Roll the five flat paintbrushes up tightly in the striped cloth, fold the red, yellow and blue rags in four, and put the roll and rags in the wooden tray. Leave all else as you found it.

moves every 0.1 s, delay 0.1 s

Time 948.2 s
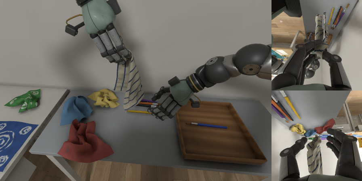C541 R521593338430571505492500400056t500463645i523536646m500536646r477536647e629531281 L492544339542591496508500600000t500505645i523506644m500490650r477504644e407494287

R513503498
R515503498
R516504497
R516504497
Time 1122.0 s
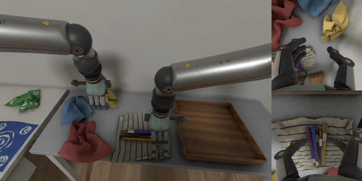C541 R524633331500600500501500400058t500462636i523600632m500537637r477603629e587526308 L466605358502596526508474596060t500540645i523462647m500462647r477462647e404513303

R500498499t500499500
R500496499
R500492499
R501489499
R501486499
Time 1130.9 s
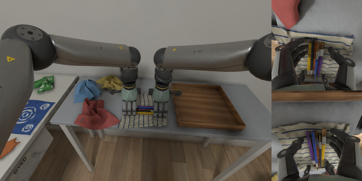C541 R530633368500600500500500400075t500453645i523545646m500545647r477545647e574531312 L495632369500600500500500600065t500542645i523460647m500459647r477460647e443531322

hold
Rt500501500i500498500m500498500r500498500 Lt500498500i500502500m500502500r500502500
Rt500504500i500495500m500495500r500495500 Lt500495500i500505500m500505500r500505500
Rt500508500i500491500m500491500r500491500
Rt500511500i500489500m500489500r500489500 Lt500495500i500505500m500505500r500505500
Rt500510500i500495500m500495500r500495500 Lt500495500i500505500m500505500r500505500
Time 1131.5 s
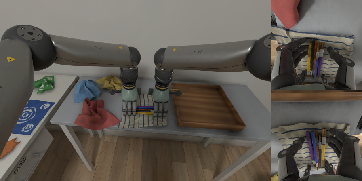C541 R530633368500600500500500400068t500456645i523541646m500541647r477540647e574531312 L495632369500600501500499600058t500539645i523463647m500463647r477463647e443531322

Rt500505500i500495500m500495500r500495500 Lt500495500i500505500m500505500r500505500
Rt500501500i500499500m500499500r500499500 Lt500497500i500501500m500501500r500502500
Rt500503499i500497500m500497500r500497500 Lt500496499i500502499m500502499r500502499
Rt500502500i500499500m500499500r500499500 Lt500499500i500501500m500501500
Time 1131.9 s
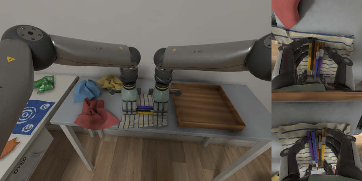C541 R530633368500600500500500400053t500464645i523534647m500534647r477534647e574531312 L495632369500600501500499600049t500534645i523468647m500468647r477468647e443531322

Rr500499500 Lt500497500i500502500m500502500r500503500
Rt500503500i500498500m500498500r500498500 Lt500499500i500501500m500501500r500501500
Rt500501500i500499500m500499500r500499500
Rm500499500 Lt500501500r500499500
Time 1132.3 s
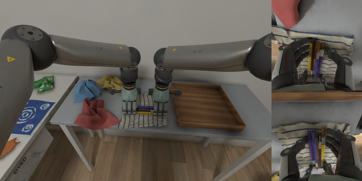C541 R530633368500600500500500400050t500466645i523533647m500533647r477532647e574531312 L495632369500600501500499600045t500532645i523469647m500469646r477470647e443531322

hold
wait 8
L499500499
R500500499 L499501499
R500501499 L500501498
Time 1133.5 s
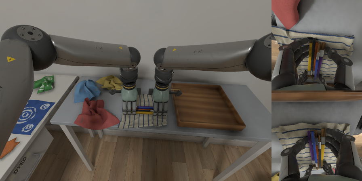C541 R530633368500600500500500400049t500466645i523532647m500533647r477532647e574531312 L495633369500600501500499600046t500533645i523469646m500469646r477469647e443532322

R500501499 L500501499
R500501499 L500501499
R500501499 L500501499
R500501499 L500501499
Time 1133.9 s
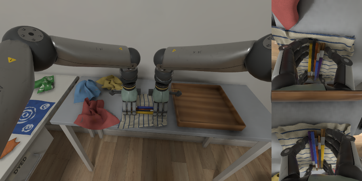C541 R530634368500600500500500400049t500466645i523532647m500533647r477532647e574531312 L495633369500600501500499600046t500533645i523469646m500469646r477469647e443532322

R500501499 L500501499
R500501499
R500502499
L500501499i500499500
hold
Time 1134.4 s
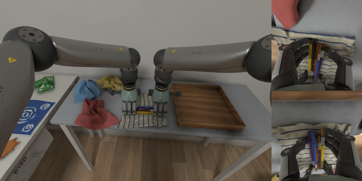C541 R530634368500600500500500400049t500466645i523532647m500533647r477532647e574532313 L495633370501600500500500600046t500533645i523469646m500469646r477469646e443532323

Rm500499500
hold
Li500499501
R500501497500500500500 L500501498r500500501
R500501495500501500500i500499500 L500501497500501500500
R500501494r500501500 L500501496
R500501494500501500500 L500501495500501500500
R500501493500502500500 L499501495500502500500
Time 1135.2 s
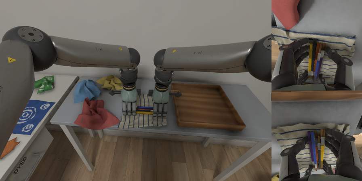C541 R530634367500600500499500400048t500466645i523532646m500532646r477531646e575531312 L495633369501600500501500600046t500533645i523470647m500469646r477470647e443532322

R500501493 L499501496
R500501493500502500500 L499501496501502500500r500498500
R499501493 L499501496
R499501493500501500500t500501500 L499501495500502501500
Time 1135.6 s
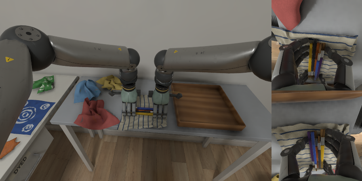C541 R530634365500600500497500400048t500466645i523531646m500531646r477532646e576531312 L495633368501600500503500600046t500533645i523470647m500469646r477470647e441532322

R500501493500501500500i500501501 L500501495i500498500
R500501493500502500500t500502500m500501501 L500501496500501500500
R500501494 L499501496501502500500i500498500
R500501494500502500500i500501500 L499501496501502500500
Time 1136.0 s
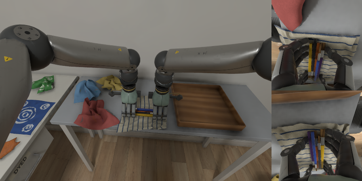C541 R530634363500600500495500400048t500466645i523531647m500531647r477532646e578531312 L495633366500600500505500600046t500533645i523469647m500469646r477469646e441531322

R500501493 L499501495
R500501493500501500500i500501500 L499501496500501500500r500498501
R500501493500502500500i500501500 L500501496500502500500
R500501493m500502500 L500501496500502500500t500499501
